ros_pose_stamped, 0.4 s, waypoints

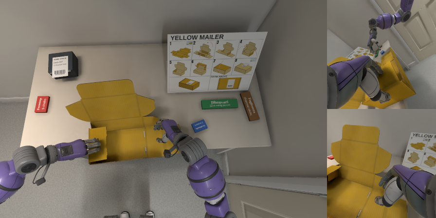R 531 -175 916, -6 48 -88, 99 14 1, 32, tips 15 23 124, 21 70 126, 4 70 125, -13 71 121. L 464 106 906, 20 -21 -96, -23 94 -26, 60, tips 15 -9 124, 21 -84 125, 4 -85 125, -12 -85 122. Base. Camera 369 -189 1721, 32 -1 -95, 0 -100 1
right_pose: {position: {x: 0.5308, y: -0.1747, z: 0.9158}, orientation: {x: -0.633, y: -0.733, z: -0.165, w: 0.184}}
right_gripper: {position: 0.0315}
right_thumb: {thumb_x: 0.0147, thumb_y: 0.0235, thumb_z: 0.1244}
right_index: {index_x: 0.0209, index_y: 0.0700, index_z: 0.1256}
right_middle: {middle_x: 0.0037, middle_y: 0.0700, middle_z: 0.1251}
right_ring: {ring_x: -0.0126, ring_y: 0.0706, ring_z: 0.1215}
left_pose: {position: {x: 0.4642, y: 0.1061, z: 0.9060}, orientation: {x: -0.128, y: 0.981, z: -0.119, w: 0.087}}
left_gripper: {position: 0.0605}
left_thumb: {thumb_x: 0.0148, thumb_y: -0.0089, thumb_z: 0.1241}
left_index: {index_x: 0.0213, index_y: -0.0841, index_z: 0.1251}
left_middle: {middle_x: 0.0038, middle_y: -0.0846, middle_z: 0.1251}
left_ring: {ring_x: -0.0125, ring_y: -0.0851, ring_z: 0.1217}
base: {forward: 0.0000, left: 0.0000, turn_left: 0.000}

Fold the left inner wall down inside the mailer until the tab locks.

right_pose: {position: {x: 0.5448, y: -0.1876, z: 0.9110}, orientation: {x: -0.682, y: -0.642, z: -0.224, w: 0.268}}
right_gripper: {position: 0.0318}
right_thumb: {thumb_x: 0.0148, thumb_y: 0.0233, thumb_z: 0.1244}
right_index: {index_x: 0.0208, index_y: 0.0701, index_z: 0.1256}
right_middle: {middle_x: 0.0038, middle_y: 0.0701, middle_z: 0.1254}
right_ring: {ring_x: -0.0126, ring_y: 0.0706, ring_z: 0.1214}
left_pose: {position: {x: 0.4641, y: 0.1060, z: 0.9053}, orientation: {x: -0.127, y: 0.981, z: -0.118, w: 0.087}}
left_gripper: {position: 0.0600}
left_thumb: {thumb_x: 0.0149, thumb_y: -0.0090, thumb_z: 0.1241}
left_index: {index_x: 0.0214, index_y: -0.0832, index_z: 0.1247}
left_middle: {middle_x: 0.0038, middle_y: -0.0848, middle_z: 0.1251}
left_ring: {ring_x: -0.0125, ring_y: -0.0853, ring_z: 0.1216}
base: {forward: -0.0001, left: -0.0001, turn_left: 0.000}
